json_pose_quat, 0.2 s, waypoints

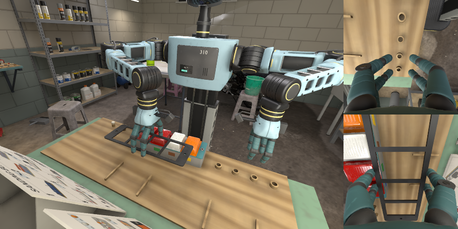R 497 -23 117, 1 0 -100, 100 2 1, 102, tips 19 -59 132, 19 59 132, -19 59 132, -19 -59 132. L 384 321 119, 0 0 -100, -100 -6 0, 34, tips 19 25 131, 19 -25 131, -19 -25 131, -19 25 131. Base. Camera 878 236 464, -81 -37 -47, -43 90 4
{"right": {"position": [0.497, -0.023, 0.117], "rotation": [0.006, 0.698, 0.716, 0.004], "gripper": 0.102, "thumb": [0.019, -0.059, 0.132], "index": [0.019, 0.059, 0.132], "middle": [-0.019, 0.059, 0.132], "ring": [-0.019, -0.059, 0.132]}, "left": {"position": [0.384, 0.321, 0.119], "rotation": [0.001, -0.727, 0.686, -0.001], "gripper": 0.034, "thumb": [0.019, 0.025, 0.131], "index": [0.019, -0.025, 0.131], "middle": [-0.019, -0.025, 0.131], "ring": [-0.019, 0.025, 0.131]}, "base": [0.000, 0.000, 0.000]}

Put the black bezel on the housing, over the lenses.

{"right": {"position": [0.429, -0.005, 0.115], "rotation": [0.000, 0.692, 0.722, 0.000], "gripper": 0.087, "thumb": [0.019, -0.052, 0.133], "index": [0.019, 0.046, 0.134], "middle": [-0.019, 0.046, 0.134], "ring": [-0.019, -0.045, 0.134]}, "left": {"rotation": [0.002, -0.727, 0.686, -0.001], "middle": [-0.019, -0.026, 0.131]}}
